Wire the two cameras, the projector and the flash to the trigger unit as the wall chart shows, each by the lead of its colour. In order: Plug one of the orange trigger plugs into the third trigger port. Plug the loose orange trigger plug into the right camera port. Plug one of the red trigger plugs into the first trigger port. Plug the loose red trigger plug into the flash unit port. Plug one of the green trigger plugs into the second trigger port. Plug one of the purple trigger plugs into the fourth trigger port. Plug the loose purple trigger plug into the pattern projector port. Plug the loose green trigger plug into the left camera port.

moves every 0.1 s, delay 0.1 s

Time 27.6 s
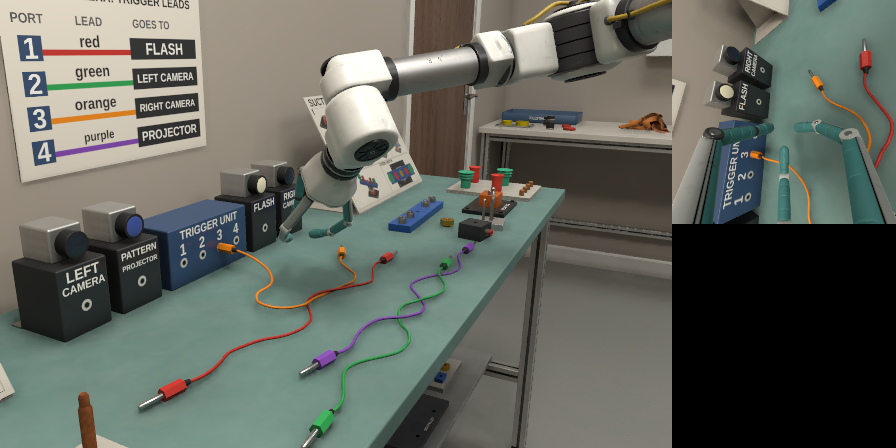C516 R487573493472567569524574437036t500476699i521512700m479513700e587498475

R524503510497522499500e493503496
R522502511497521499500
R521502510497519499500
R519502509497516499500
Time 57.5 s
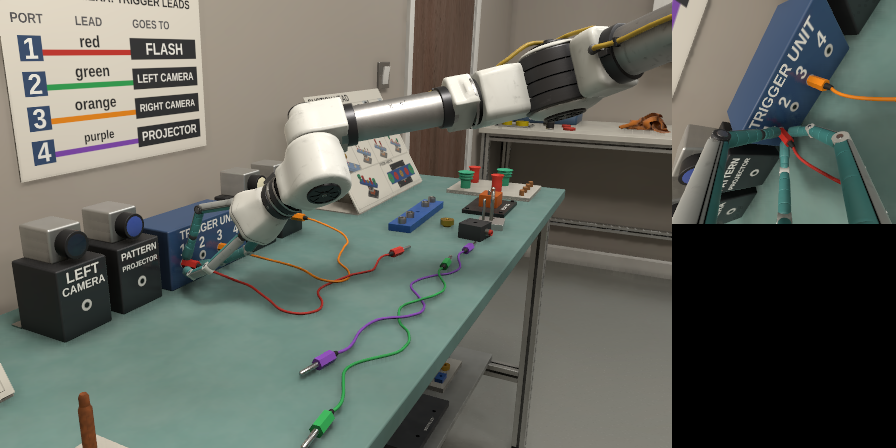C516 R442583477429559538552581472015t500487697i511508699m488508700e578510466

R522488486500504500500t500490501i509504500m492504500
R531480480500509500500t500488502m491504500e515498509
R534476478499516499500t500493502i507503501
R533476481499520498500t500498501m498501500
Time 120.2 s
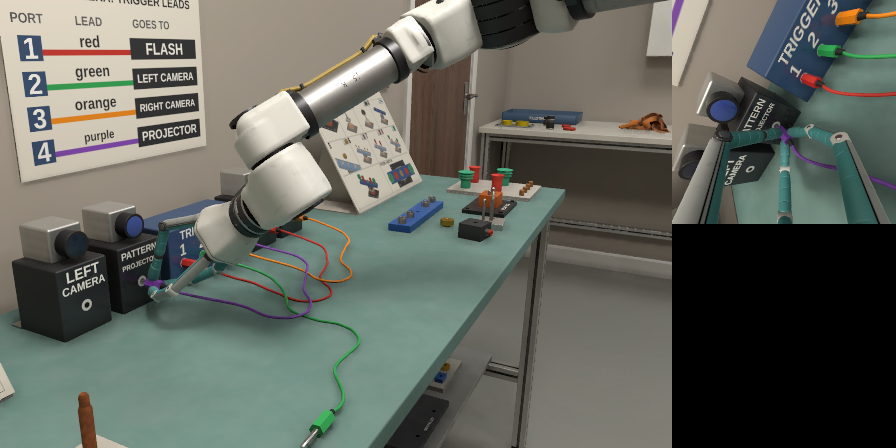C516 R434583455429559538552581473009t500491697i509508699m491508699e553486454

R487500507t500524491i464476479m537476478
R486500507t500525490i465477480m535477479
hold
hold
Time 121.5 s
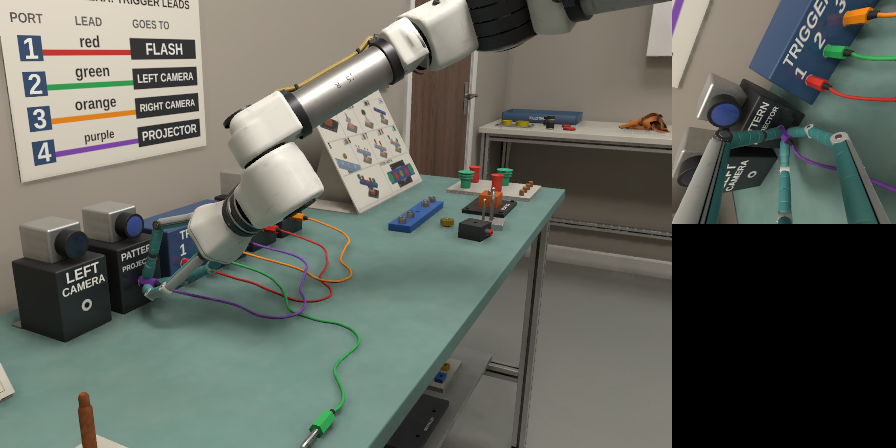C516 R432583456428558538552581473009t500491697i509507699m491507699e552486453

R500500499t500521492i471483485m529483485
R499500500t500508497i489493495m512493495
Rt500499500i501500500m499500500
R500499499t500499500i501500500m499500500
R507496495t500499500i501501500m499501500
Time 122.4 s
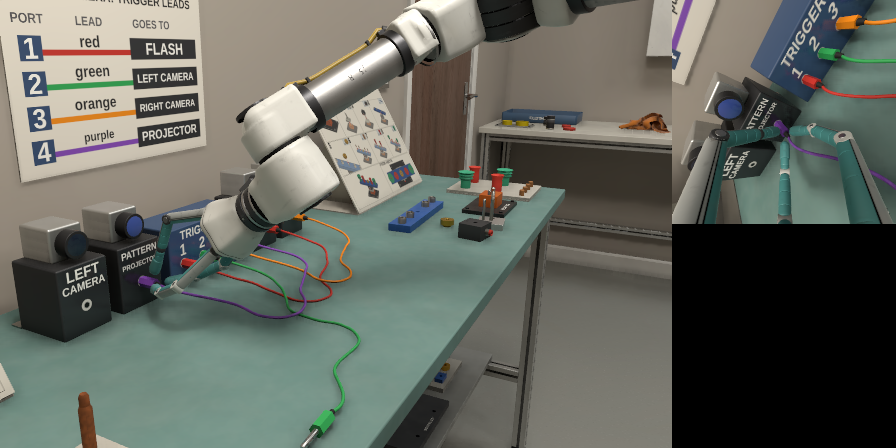C516 R440579452427559534554581476026t500482698i516511699m483511699e557480459

R538478480499479497500t500494502i505501501
R535484478499477497500e538479529
R534488477499476497500e540487528
R533492476499475497500e540496525
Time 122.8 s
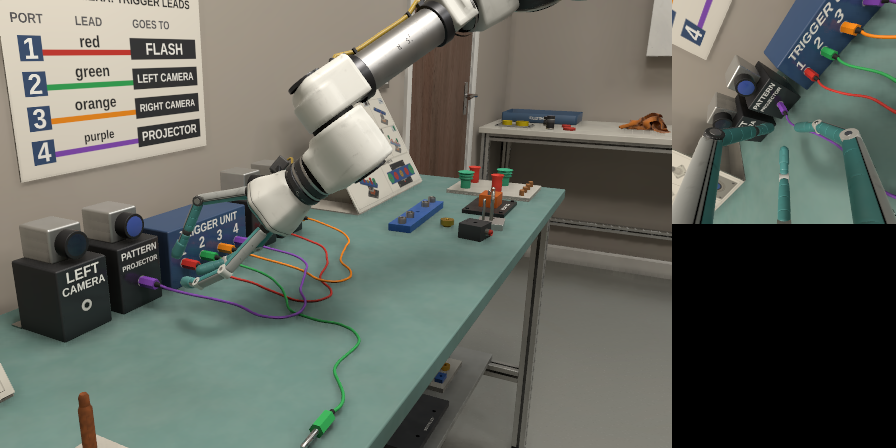C516 R452573444422562514561579490036t500476699i521512700m479513699e570472469

R532494475499475497500e535493521
R530497474500475498500e527491515
R529499473500475498500e517485508
R529500473500475498500e508474502
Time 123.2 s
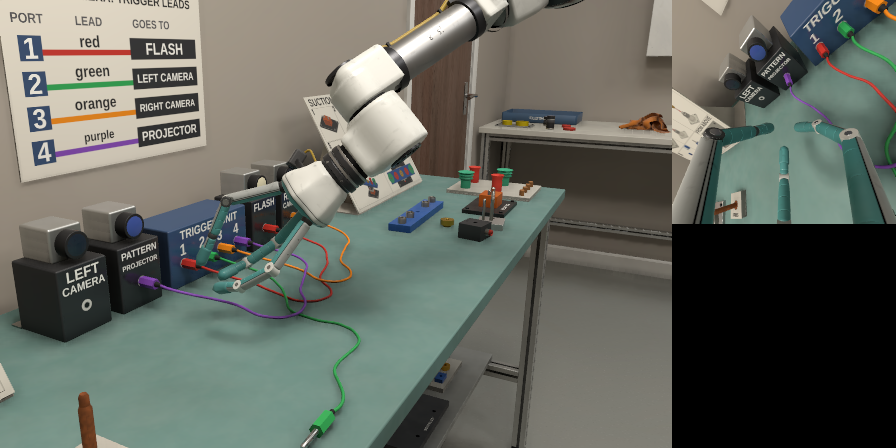C516 R463572435423564492563577508036t500476699i521512700m479513699e580470475

R529501472500475497500e495465494
R528500473500475497500e485458486
R528501473501476497500e480457482
R528501474501476498500e477460479
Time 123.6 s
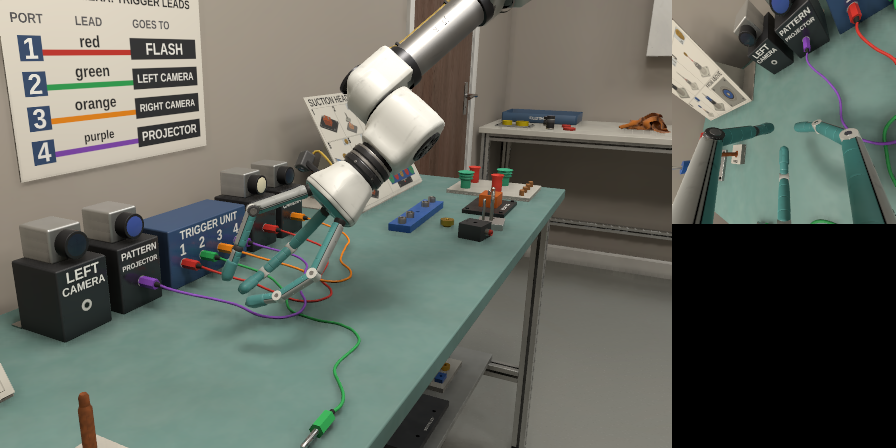C516 R472573426430566473561575524036t500476699i521512700m479513699e579462474

R529502473501475497500e475466477
R529502474501475497500e477472478
R528502473501475497500e479476479
R528502472502475497500
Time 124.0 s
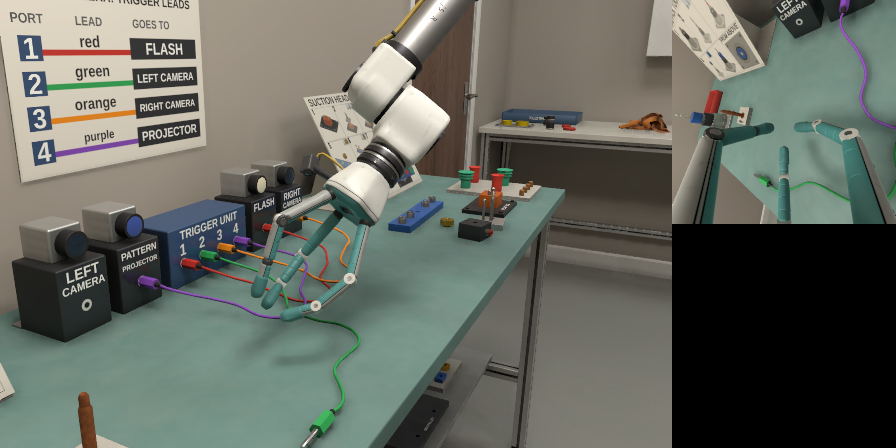C516 R483574416441568456554574541036t500476699i521512700m479513699e572451467

R528502472502476498500
R527502472502476498500
R526502473502477498500e485492485
R525502474502480498500e487494487
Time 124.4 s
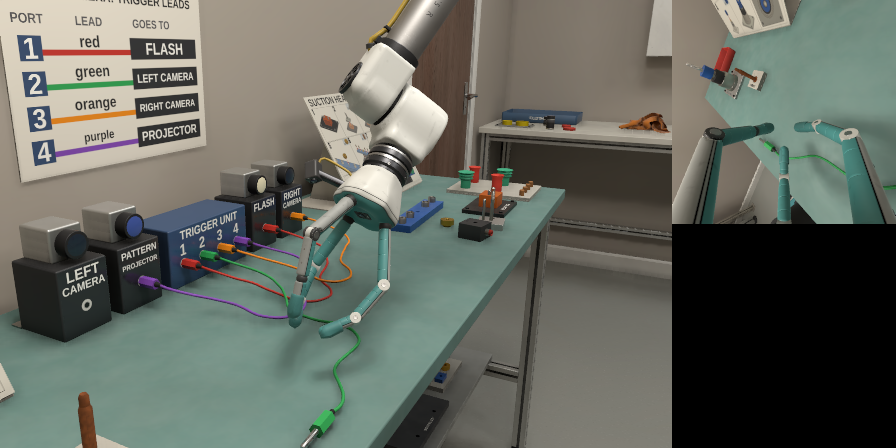C516 R493575406458570443541571557036t500476699i521512700m479513699e566445461

R523501476502483499500e490497490
R519501479501487499500e493497493
R515501484501491499500
R509500489
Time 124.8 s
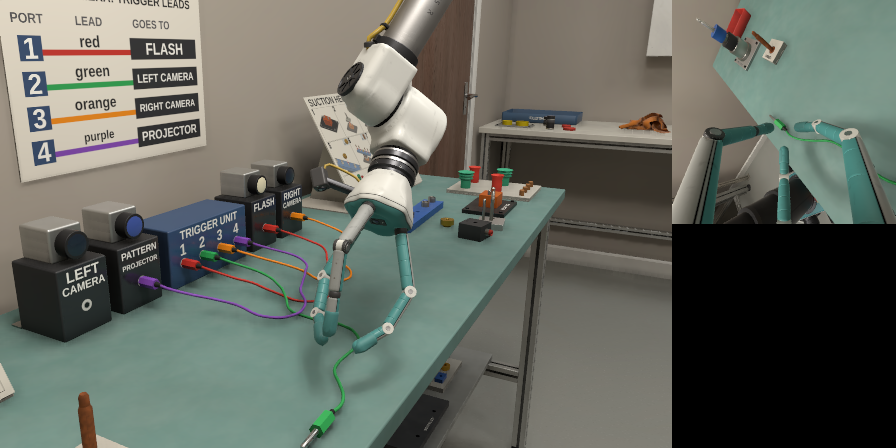C516 R502576398471572437530570565036t500476699i521512700m479513699e562443456

hold
hold
hold
hold
R498504493t500504500i496498500m504497500
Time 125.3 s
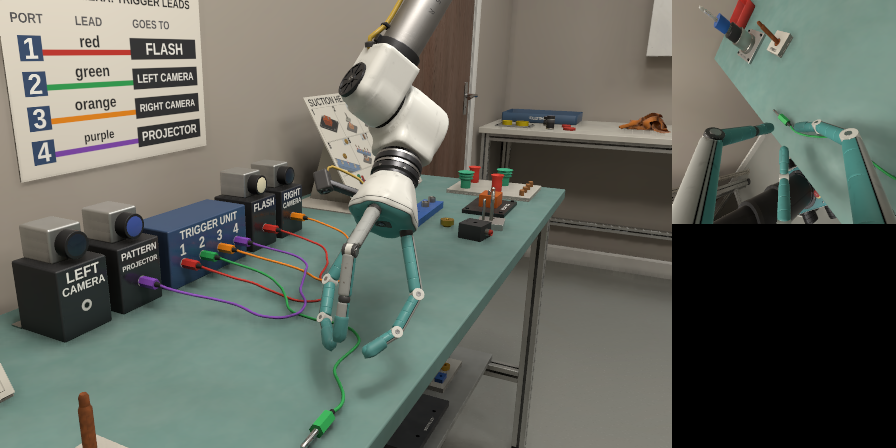C516 R503576397472572436529569566036t500476699i521512700m479513699e561443456

R495510486500501500500t500507498i490495497m509494497
R491518477500502501500t500502500i498499500m501499500
R488524472t500504499i495497499m505498499
R489527472501502500500t500512496i485492495m515492495
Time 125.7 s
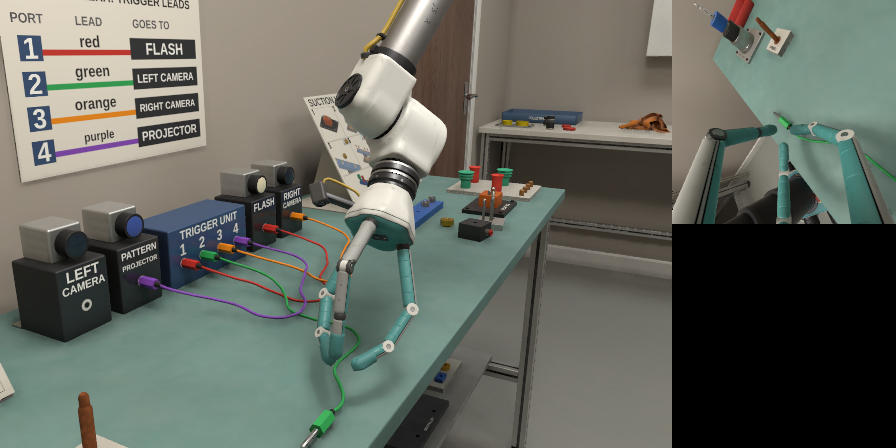C516 R501581391471572437530570565024t500481699i516509699m484509699e558448455

R490526476t500499501i502501501m499501501
R493522483
R495516488
R497509493
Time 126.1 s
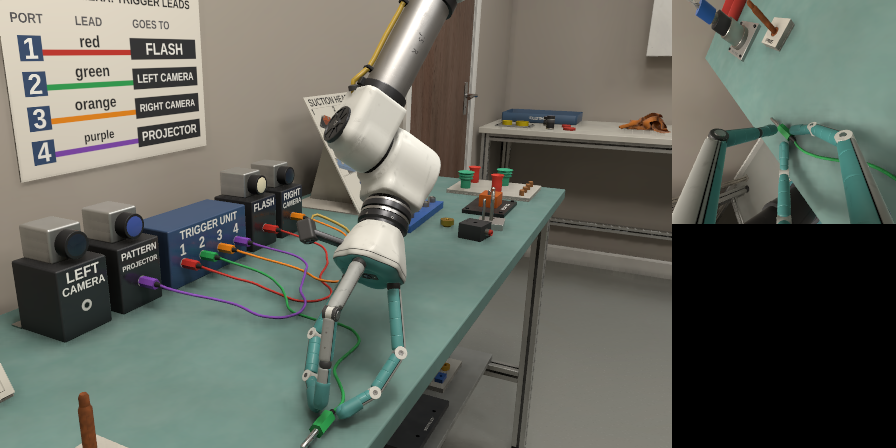C516 R498589384471572437531569565026t500481700i517510700m484510699e553456452

R499504496500500501500
hold
R500501498
Ri501503501m499503501
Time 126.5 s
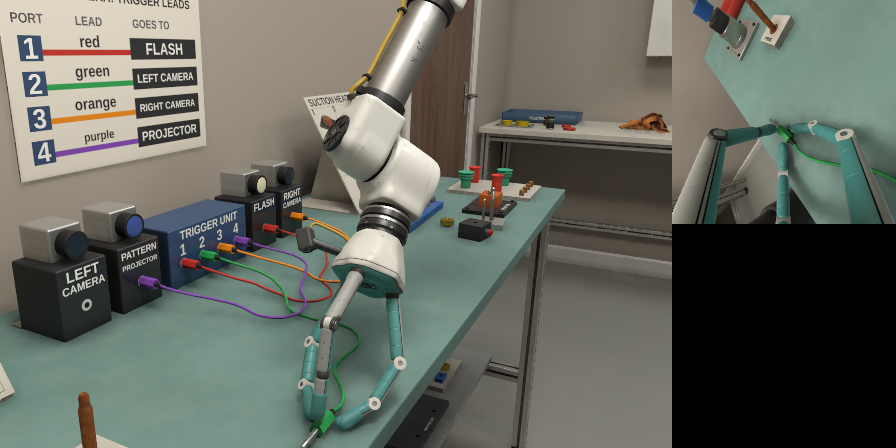C516 R498590384470572437530569565025t500480700i517508699m484508699e553457452

Ri501504501
Rt500506500i496500501m503500501
R500501499m504500501
Rt500506499i495499500m504499500
R500501499t500502499
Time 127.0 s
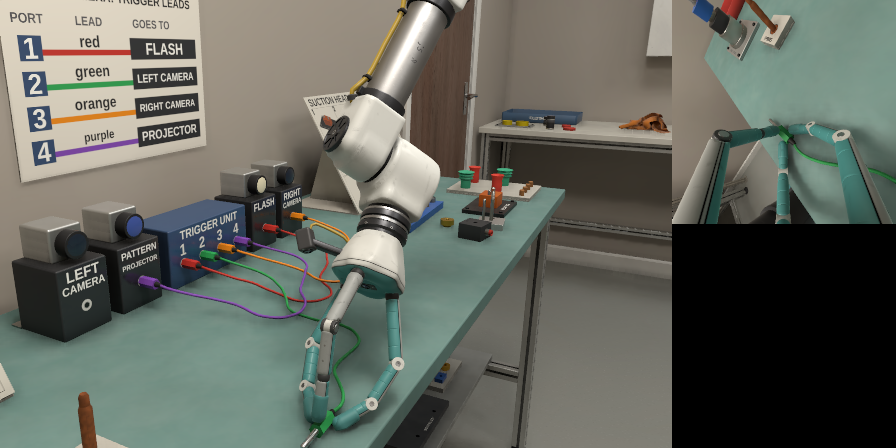C516 R498590384470572437530569565016t500487699i514506700m486506699e552457452

Rt500506498i491497497m508497497
Rt500513495i482492492m518492493
Rt500519492i473487487m527487488
Ri473487488
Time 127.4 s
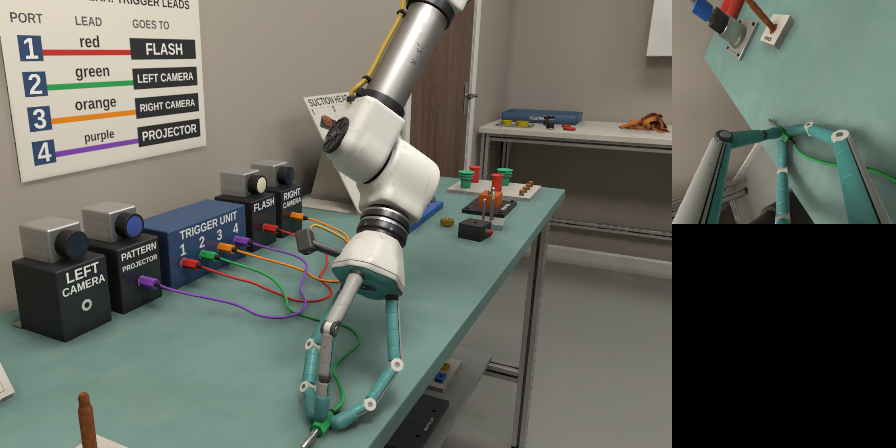C516 R497590384470572437530570565005t500494696i509501697m490501697e552458452

Rt500512496i478493491m522493491
Rt500513495i477491490m523491490
Ri476490489
Rt500513495
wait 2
R500492499500502500500t500516494i472488487m528488487
R500482499500505500500t500517493i471487486m529488486
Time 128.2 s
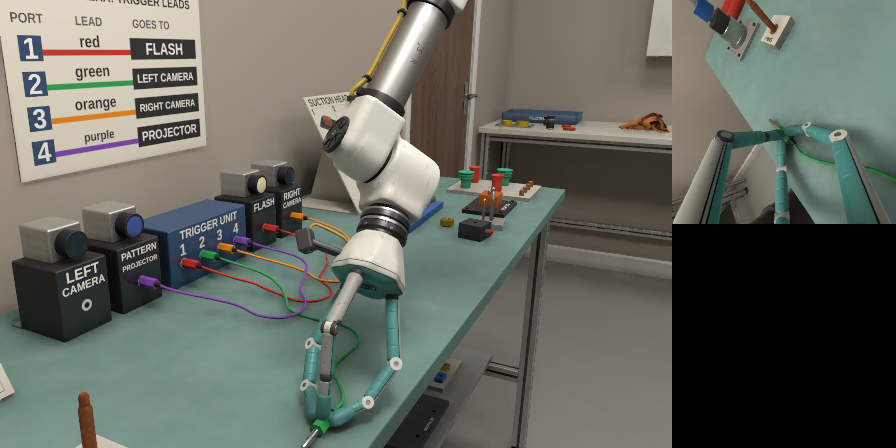C516 R498590384470572437530570565004t500495696i509501697m490501697e553458452

R497469501500510500500
R494462503500515500500t500512495i473488487m526488487
R487463508500520500500t500510496i475489488m525489488
R481468512500522500500t500509497i476489489m524489489
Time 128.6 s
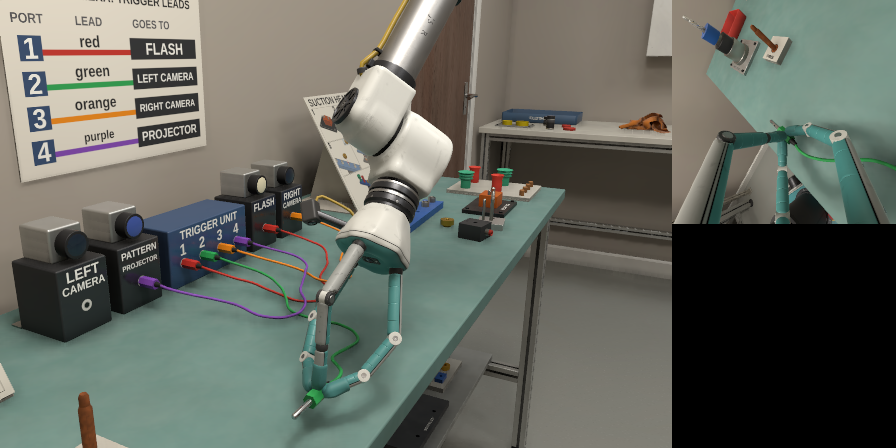C516 R496581385462572442538570561002t500498694i510503698m490503698e556451455

R475478516500523500500
R470485518500523500500m523490489
R469493518499524500500t500508497i477490489
R467496519499524500500i478490490m522490490e509520514
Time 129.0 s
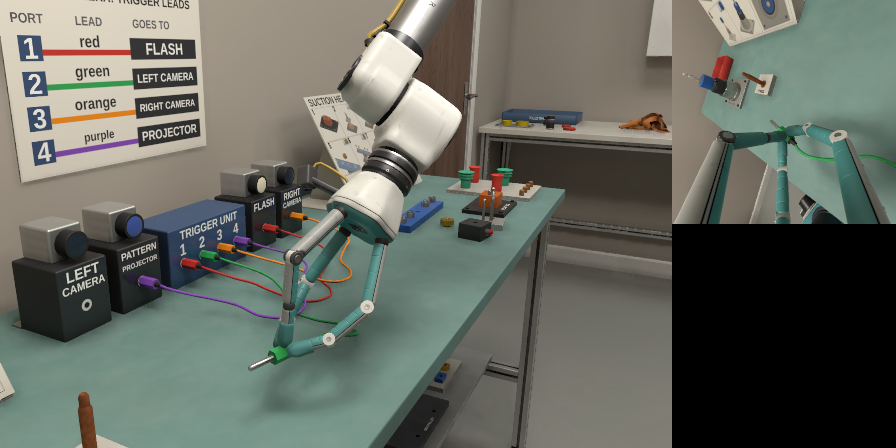C516 R486573391448572454553570548002t500498694i510503698m490503698e562448459

R467497519500524500500t500507498m521491491
R466497520500524501500i479491491
R466498519500524501500m520491491
R467498519500524501500t500506498i480492491m519492491e500528506
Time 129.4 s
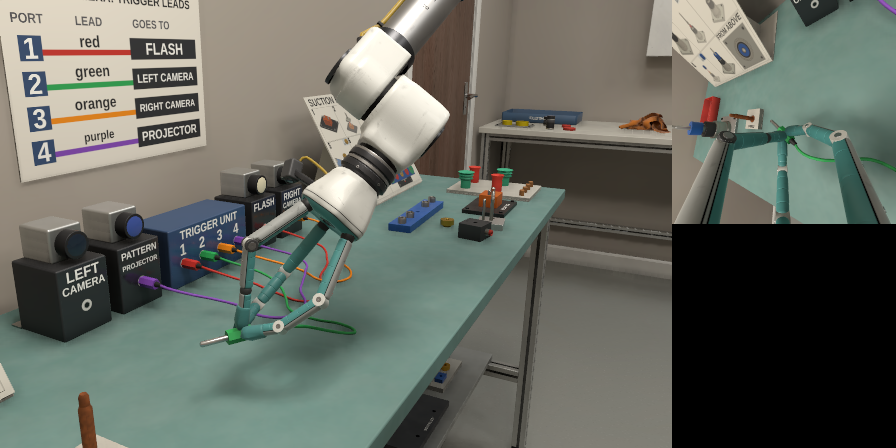C516 R474573399437571469564570531002t500498695i510503698m490503698e564454463

R466498519500524500500t500504498i482493492m518493492e494526500
R465498518500524500500t500503499i483493493m516494493e490524496
R465498518500524500500i484494493e487523493
R465498519501524501500t500504499i482493493m517493493
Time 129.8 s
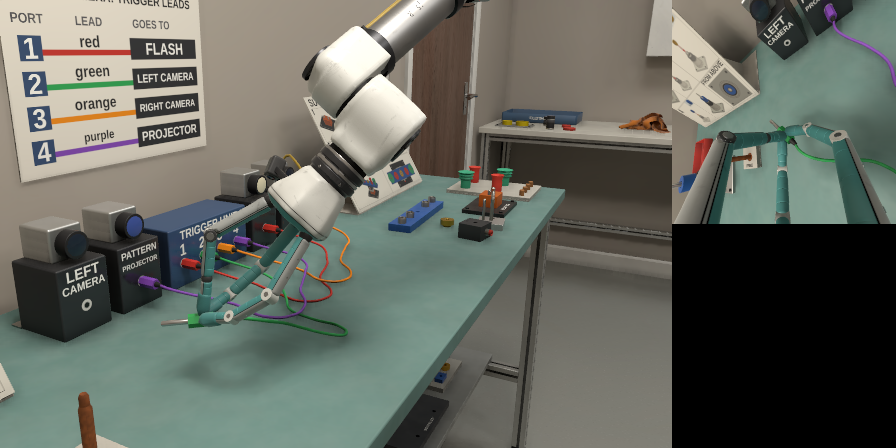C516 R460572408431572490571570509002t500498695i510502698m490503698e562465463

R466499519501524501500
R465500518501524501500i483493493e478516482
R465502518500524500500t500504499m516494493
R464505517500524500500t500503499i484494493
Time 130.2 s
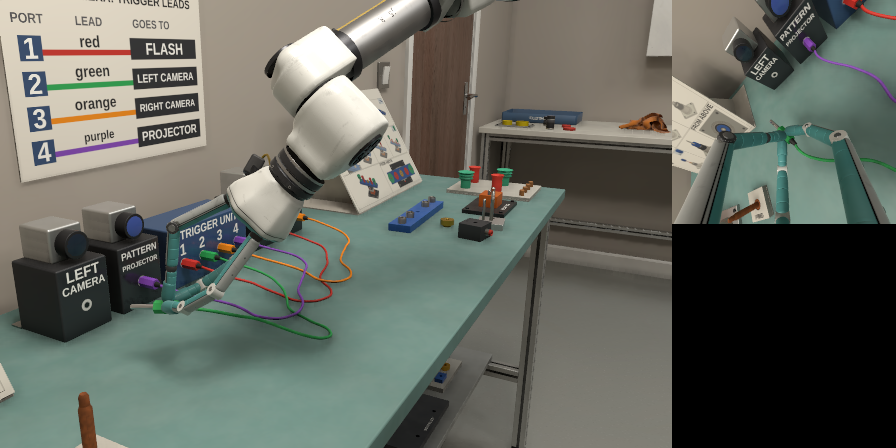C516 R448573417431571510571570490002t500498695i510502698m490503698e555471457

R465509516500523500500i485494494m515495494
R467512515501522501500t500502499i486495494m514495494
R469514514501518501500
R472516513501514501500
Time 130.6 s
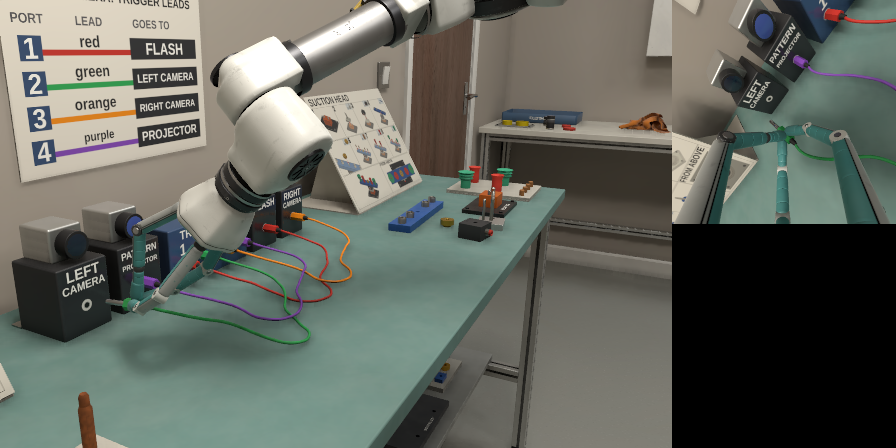C516 R438576423435571525566570474003t500497695i510502698m490502698e549477450

R477515511500509500500t500504499i483494493m516494493
R483512507500506500500t500506498i481493492m519493492
R490507504t500507498m519492492
Rt500506498
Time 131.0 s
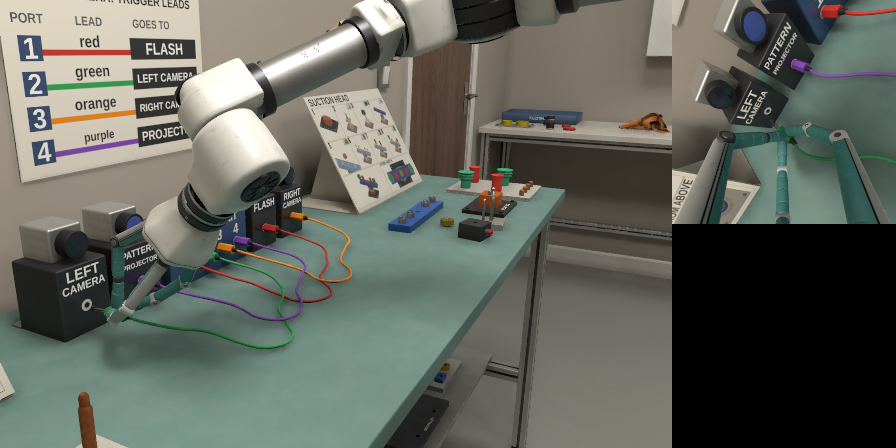C516 R430581427438572532563570466003t500497695i510502698m490502698e543484442

R499500499501500501500t500505498i482493492m518493492
Rt500504499i483493493m517493493
Ri484494493m516494493
hold
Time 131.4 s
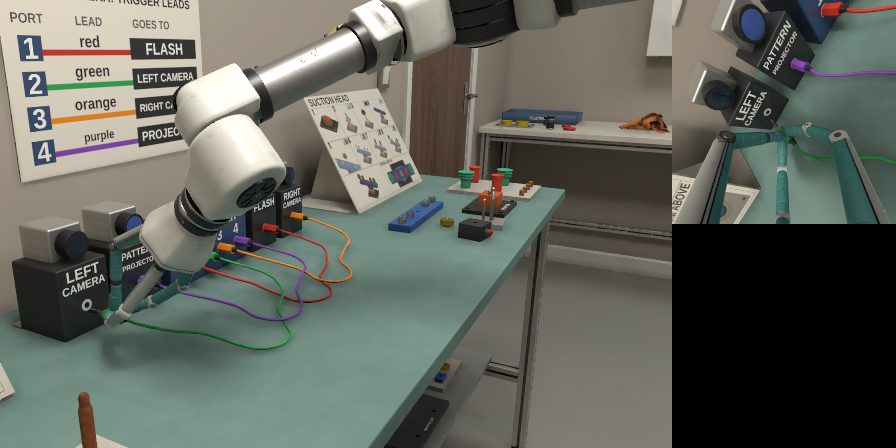C516 R430582427438571533563570467003t500497695i510502698m490502698e543485441

Rt500503499i485495494m515495494
R500499501m514495494
R499499503500501501500t500502499i486495494
R498499505501502501500t500502500e498499497
R497499505501503501500
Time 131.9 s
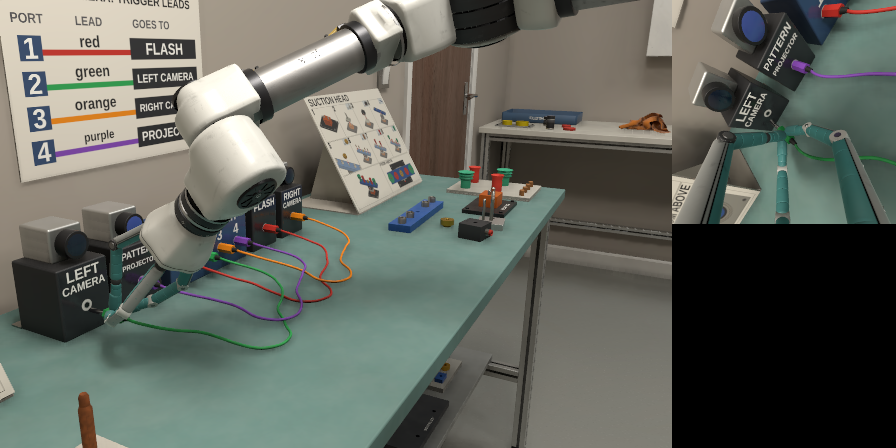C516 R429582428438571534562571466003t500497695i510502698m490502698e543485441

R496498504t500504499i484494494m516494494
R496498504t500503499i485495494m515495494
R495499503i486496494m513496494
R495499502t500501500i487496495m512496495
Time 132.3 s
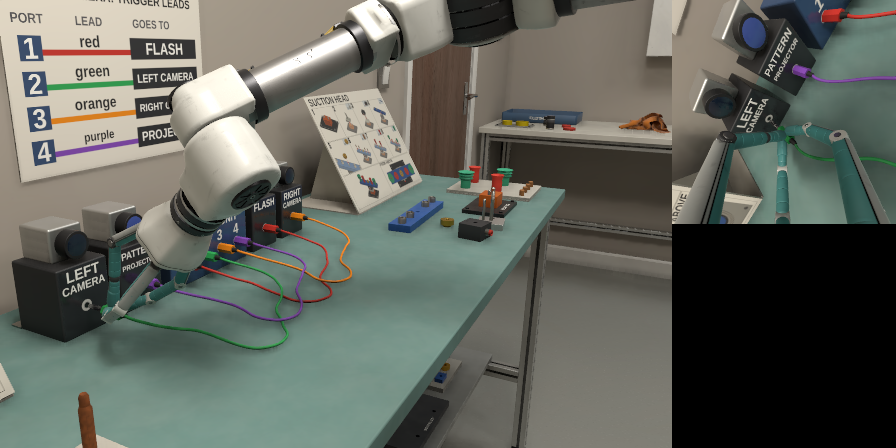C516 R428581430438570535561571465003t500497695i510502698m490503698e542485440

R494499502i488496495
R494499502
R494499502
R494499501
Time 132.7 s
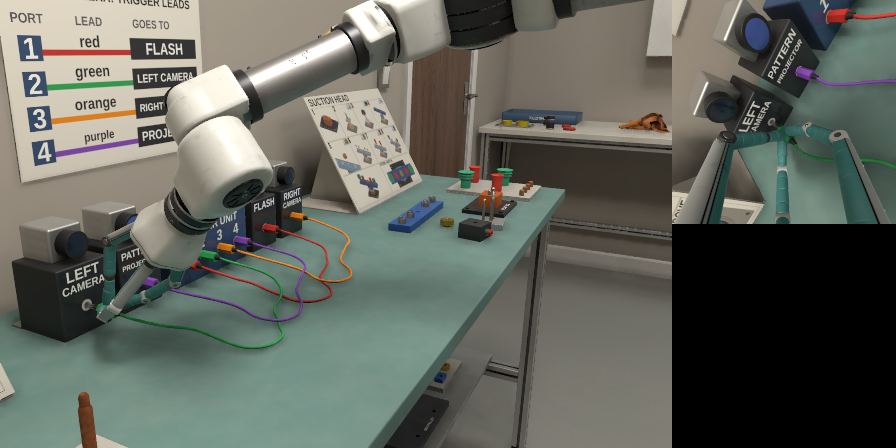C516 R426581431438570536561571466003t500497695i510502698m490503698e541486439

R494498501
R495498501
R494498503
R493498504m511496496
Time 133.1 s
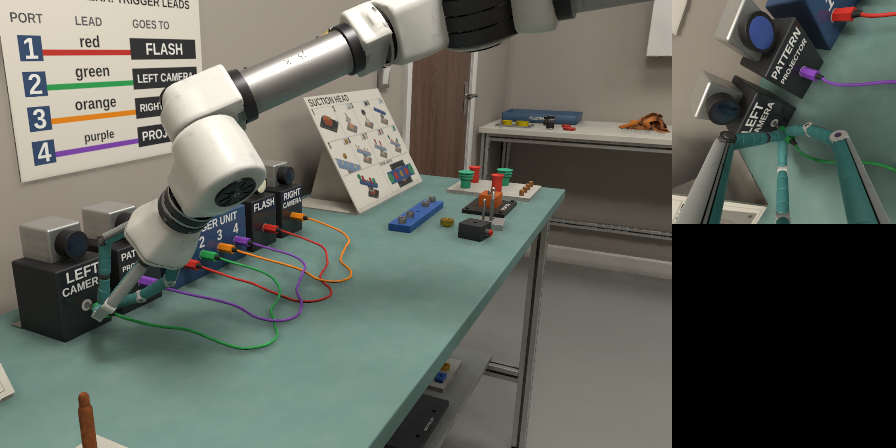C516 R424581432438570535561571465003t500498695i510503698m490503698e541487438

R494499503
R495499503
hold
hold
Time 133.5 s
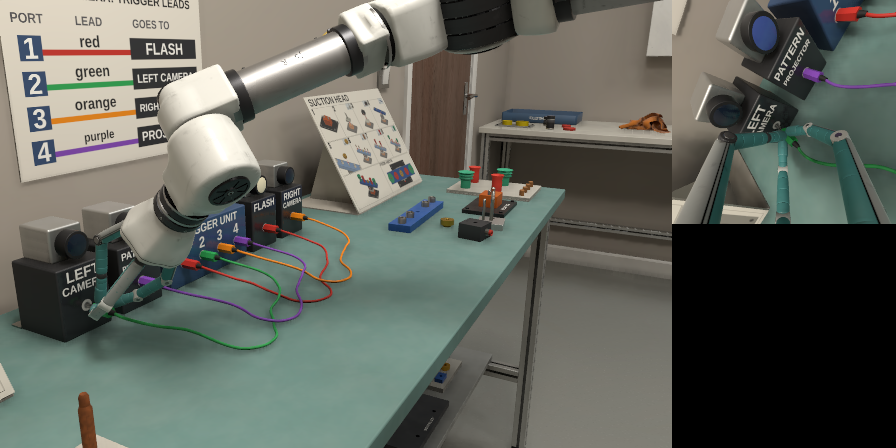C516 R423581433438570535561571465003t500498695i510504698m490504698e541487437

hold
R500498500
R501499499501500501500t500497501i491497497m508497497
R504501498503500504500t500490503i499502500m501502500
R506505497505499508500t500486504i504505501m496505501
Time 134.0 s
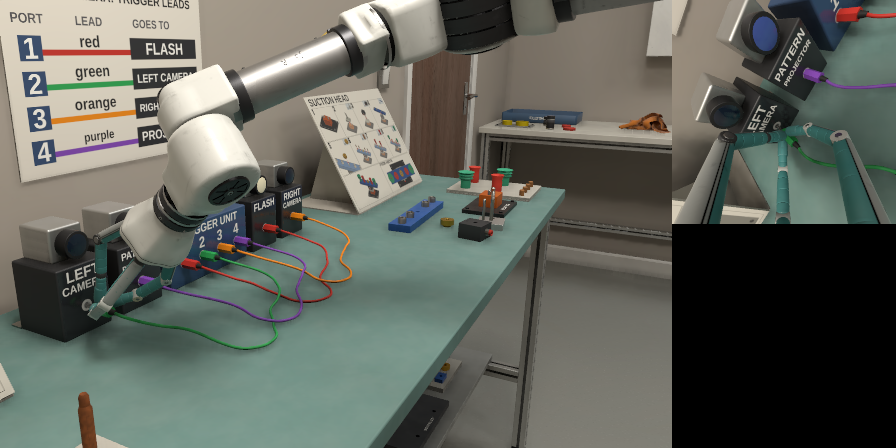C516 R423581433438570535561571466003t500497695i510503698m490503698e541487437

R508507496506498510500t500489503i505506502m495505502
R509507495505497510500i505505501m495505501
R506504496i503503501m497504501
Ri501500500m500501500
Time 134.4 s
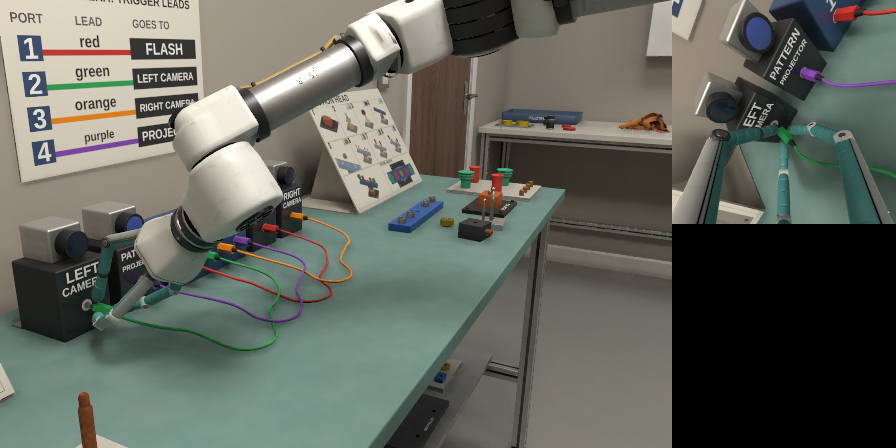C516 R425583432431561538554579471022t500483700i515509700m485508700e542488439

R501499498501500501500i499499500m501499500
hold
R500499498
hold
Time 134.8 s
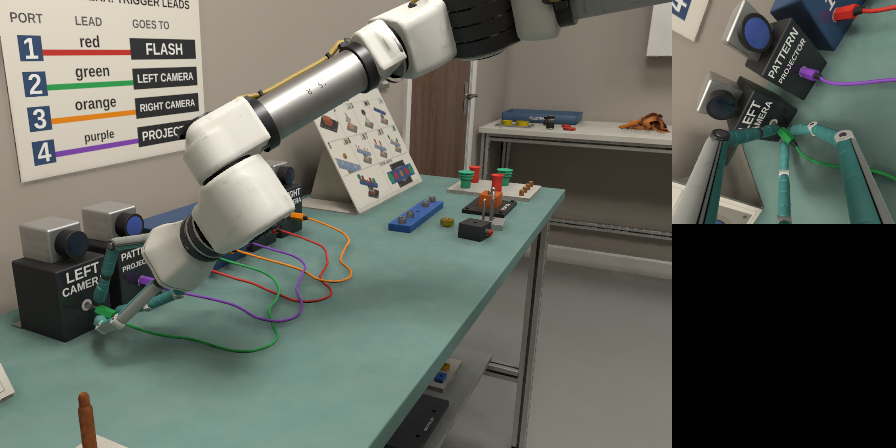C516 R425583432429559538552581472022t500483700i515509700m485509700e542489439

R502500497t500505500i495497500m504497500
R504500496
R505500496t500505500i495497500m505497500
R504499497t500501500i497499499m502500499
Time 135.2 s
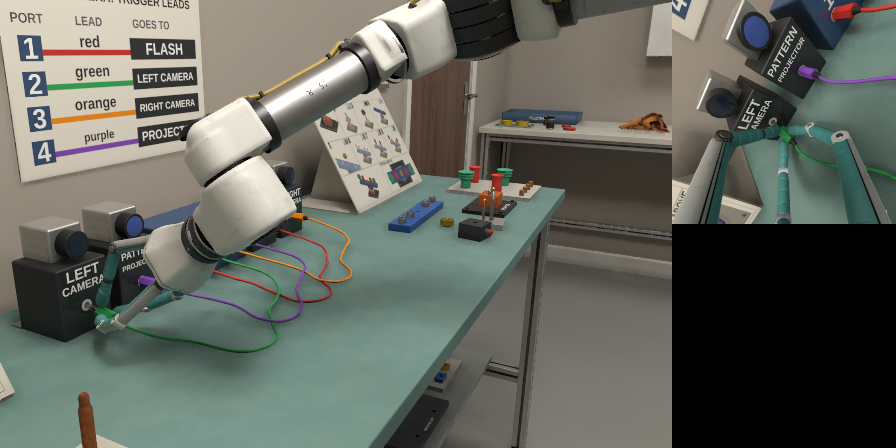C516 R426583431429559538552581472014t500488700i512506700m487506700e542489440

R501499499t500507497i489494495m511495495
R497499501t500517493i476487489m523488489
R494499502t500525488i465481481m535482482
R493499502t500522490i463483480m538481480e496501494
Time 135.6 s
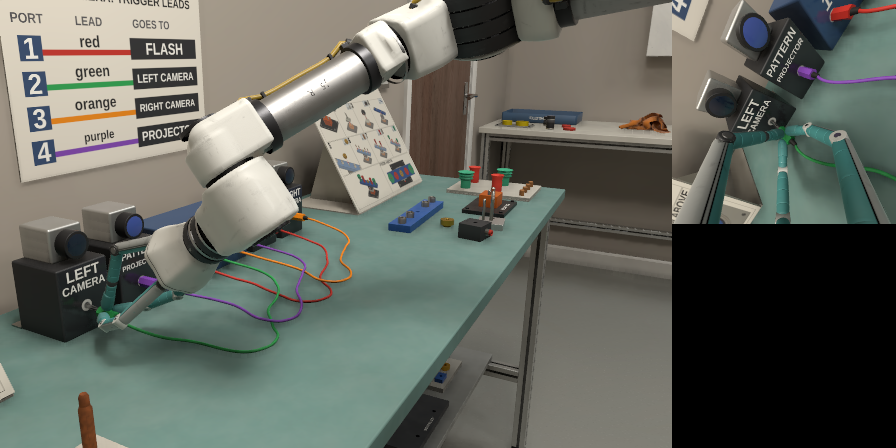C516 R426583431429559538552581472001t500498696i509501698m490503698e542489440

R492499503t500517492i466485481m534483481e495502493
R492499504t500513495i468489483m533481482e496502494
R492499503t500499502i485500495m522490489e497503495
R493500503t500478512i520517514m487509508
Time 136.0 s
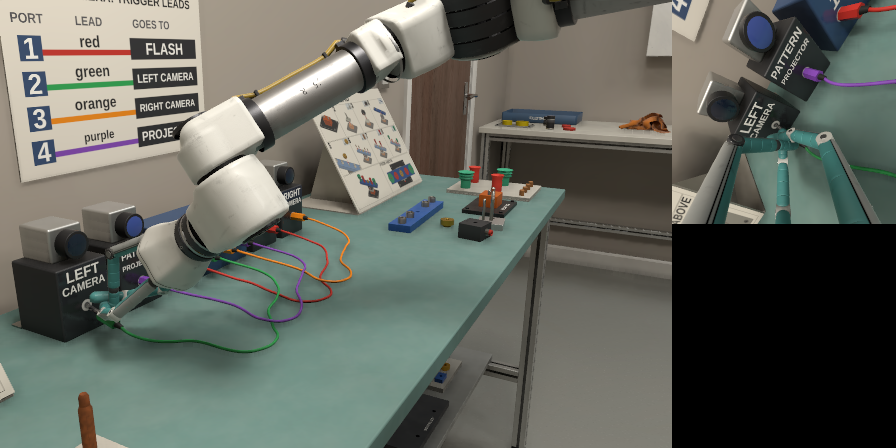C516 R423583433429559538552581472019t500518685i488484686m507494691e541489438

R492501504t500475513
R493502504t500471514
Rt500466514i513518508
Rt500476509i503507501
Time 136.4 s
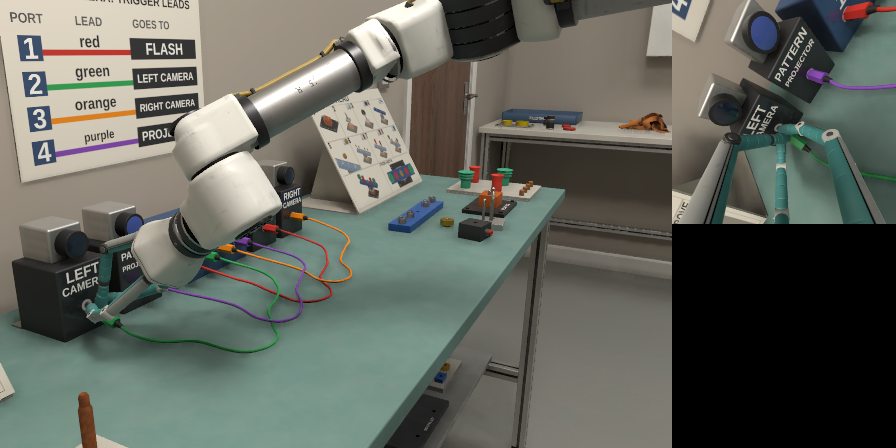C516 R421583434429559538552581472006t500490700i509499700m492503700e541490437

Rt500498501i498505500
Rt500506498m501502500
Rt500508498i498504500
R502499498i498503500
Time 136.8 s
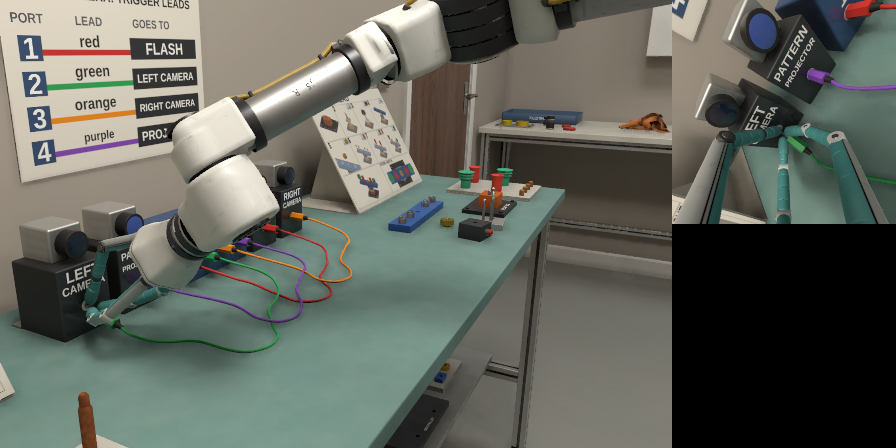C516 R421583434429559538552581472006t500489700i508503700m492504700e541490437

R504499497m501501500
Ri498503500
R502499498i499500500
Ri500499500m500499500
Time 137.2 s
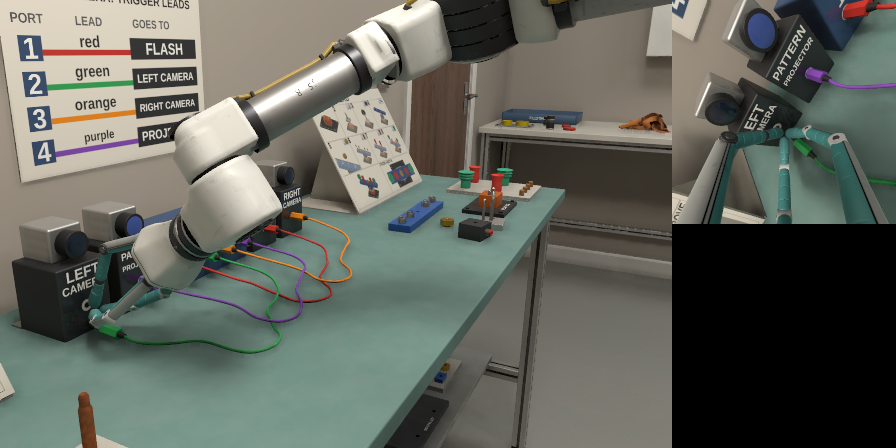C516 R422583434429559538552581472004t500492700i506506700m493505700e541490437

Ri501498500
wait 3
R501499499
R501499500
hold
hold
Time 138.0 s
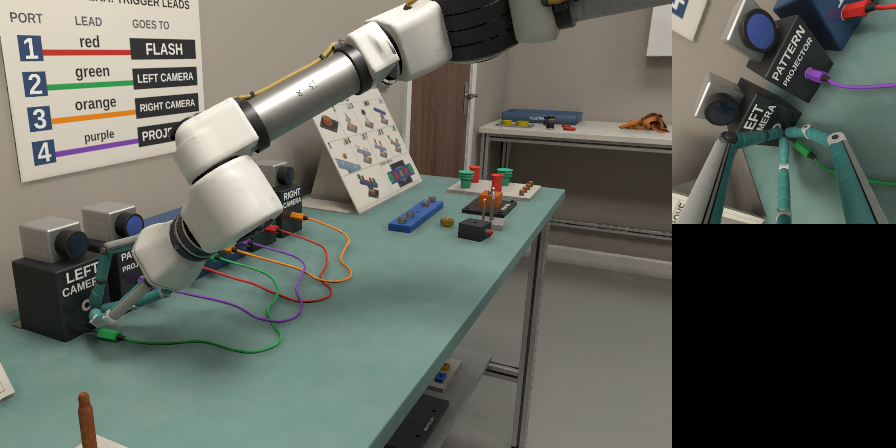C516 R422583434429559538552581472004t500492700i507504700m493504700e541490437

hold
R508495495t500497500i502501500m498501500
R517491491500499499500t500492500i507504500m493504500
R527486487498495496500t500487500i511507500m488507500
R534482485496492492500t500487500i511507500m489507500
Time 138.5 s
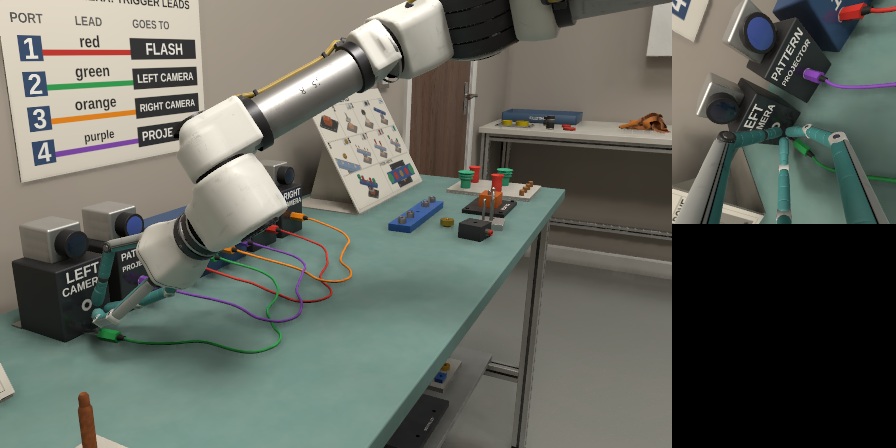C516 R425582432429559537553580473015t500486700i512507700m488507700e543487441

R535482485495490490500m493504500e517468528
R532483485495490490500e515470523
R525487488497492491500e511475515
R518490491498494493500
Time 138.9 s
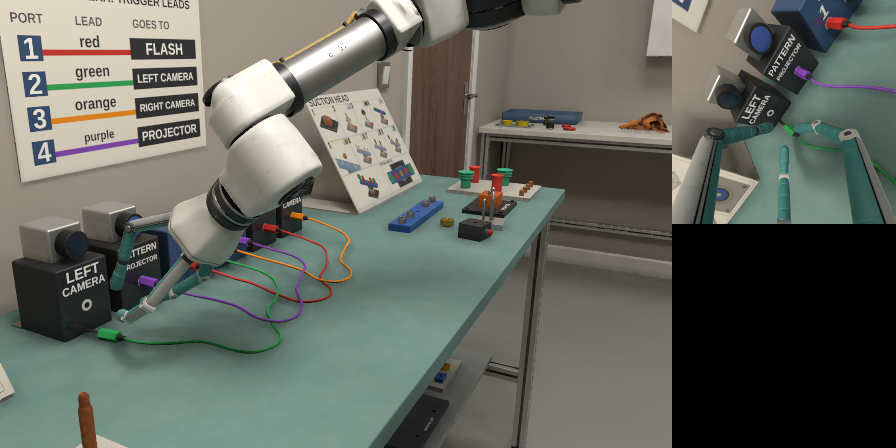C516 R436577427432568527563573475036t500475700i521512700m479512700e548476450

R510494494
R505498496
hold
hold
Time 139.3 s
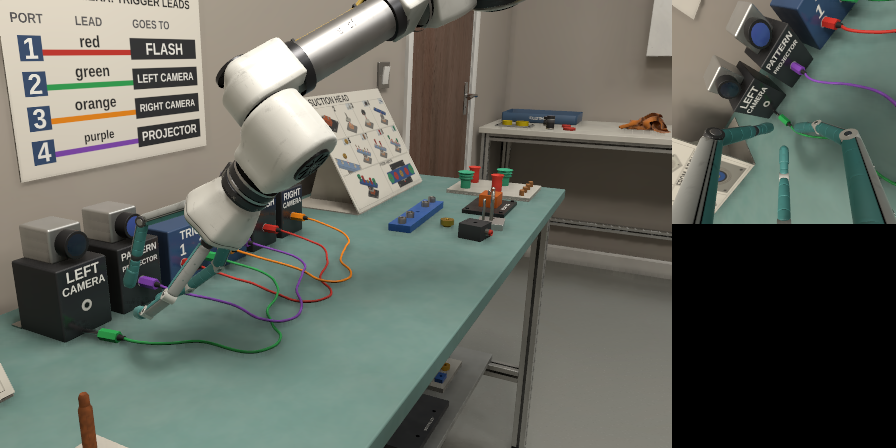C516 R440576425434571523568570477036t500475700i521512700m479512700e549474451

hold
R494504501t500502499i499499499m501499499
R487510503t500510497i489494497m511494497
R479519506t500503500i498499500m502499500
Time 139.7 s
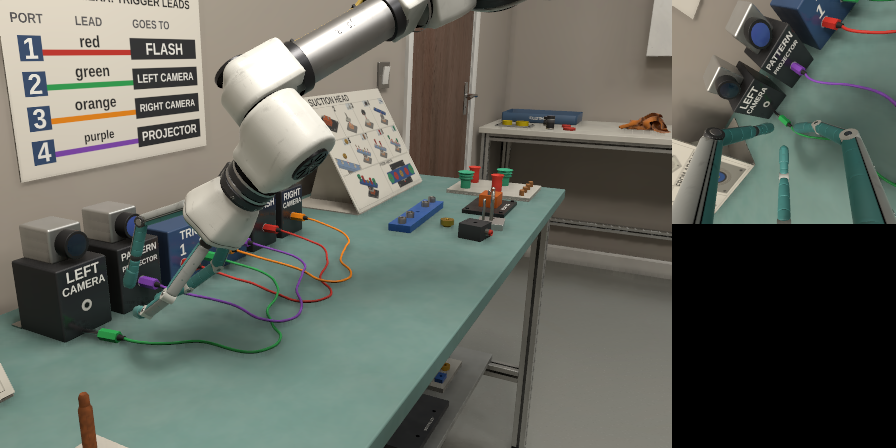C516 R439577426434572523568570477028t500479699i517510698m482510698e549475450

R473524508499500500500t500505499i494496499m506497499
R473526508t500515495i483490493m517490493
R477526507t500499501i502501501m498501501
R484522505
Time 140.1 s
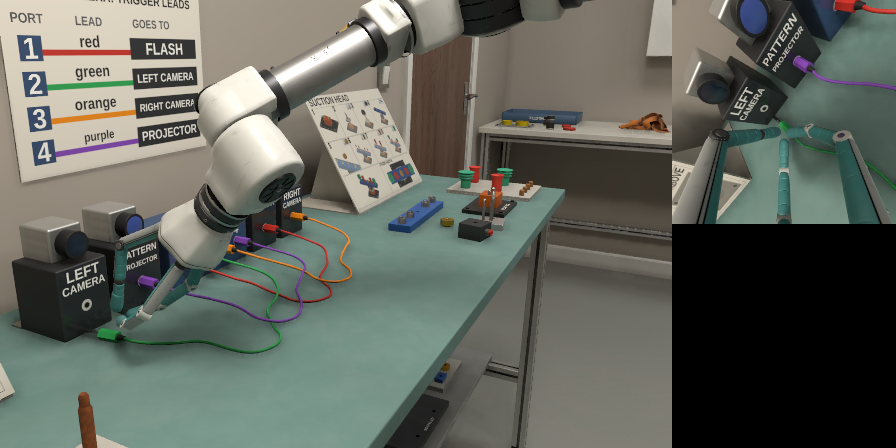C516 R431584428435572523568569476001t500491695i505503695m495503695e546482446

R489516503
R494509501
hold
hold
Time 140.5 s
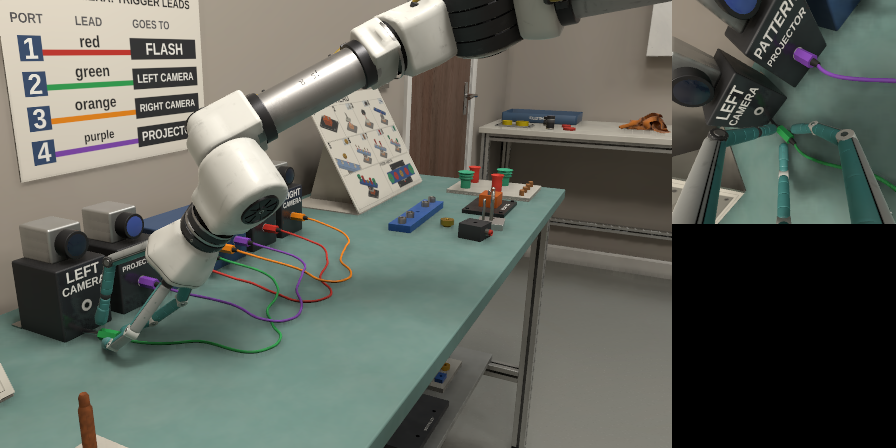C516 R427590430434572522568569476026t500480700i517509699m483509699e544488442

hold
R500501499t500503500i498500501m502500501
R500502499t500505500i496499501m504499501
Rt500505500
R500502499t500505500i496499500m505499500
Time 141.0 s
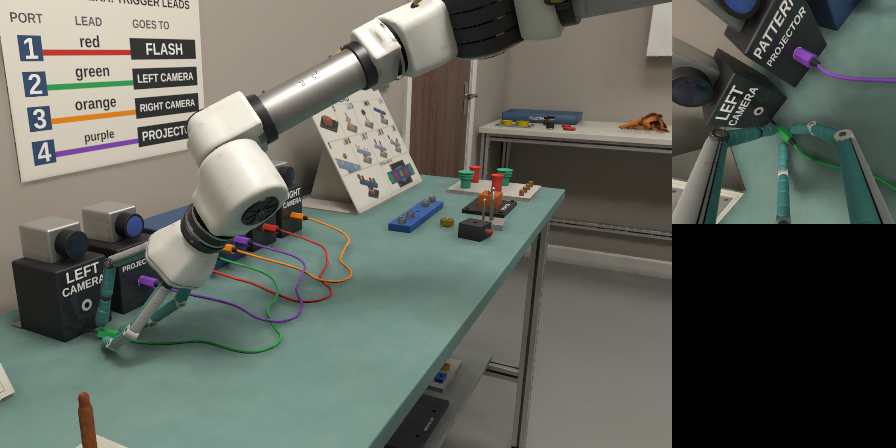C516 R427590430434572522568569476020t500483700i515507699m485507699e544489442

Rt500505498i493498498m507498498
Rt500511495i484493493m516493493
Rt500515493i478490490m522490490
Rt500515494i475488489m525488489
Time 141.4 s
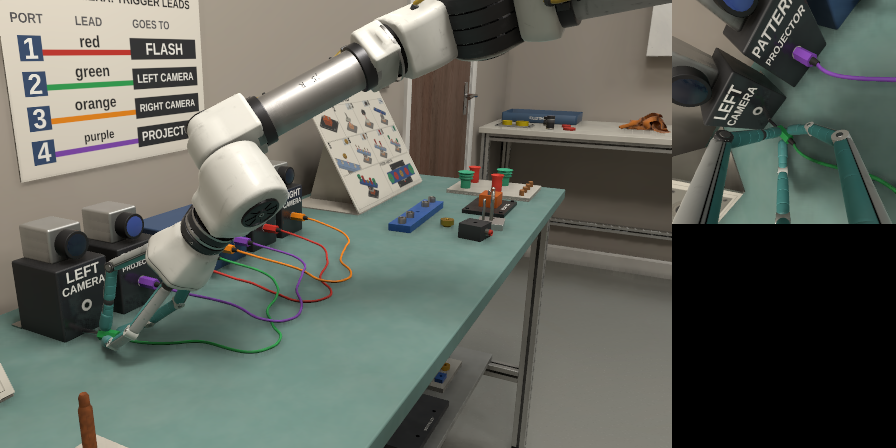C516 R427591430434572522568570476010t500491697i511504698m488504698e544489442

Rt500510496i480494492m521494492
Rt500510497i478493491m522494491
R502499498t500511496i476493490m524493490e497496498
R505497497i475492489m525492489e499494501
R507494496500501500500t500512495i473491488m527492488
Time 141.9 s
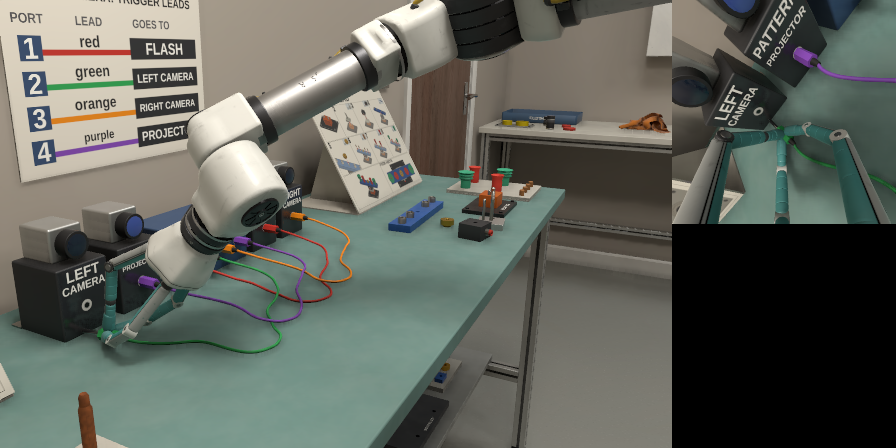C516 R427590430434572523568570476004t500494696i509501697m490501697e544488442

R507491495500502500500t500514494i474489487m526489487
R506488495501504500500t500514494i472487486m528488486
R505487495501506500500t500514494i471487485m529487485
R504487496501507500500
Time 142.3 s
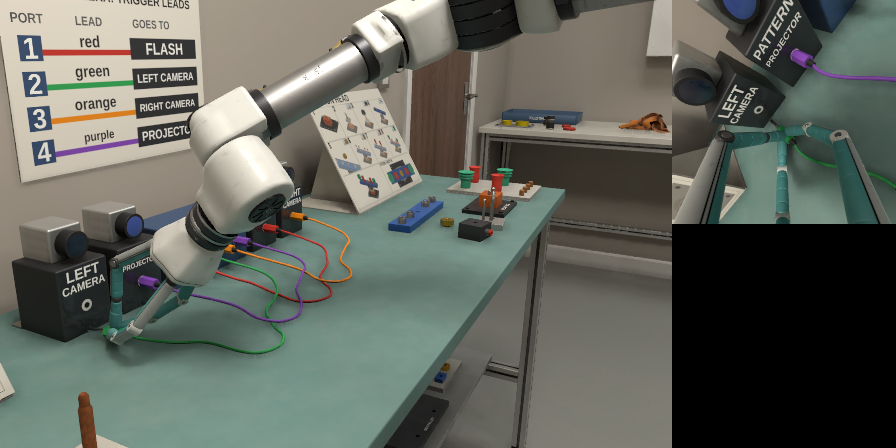C516 R429588429434572524567570475003t500497694i510502698m490502697e544486443

R504487497500508500500
R503487498500508500500
R502488498500507500500
R501490498501505500500
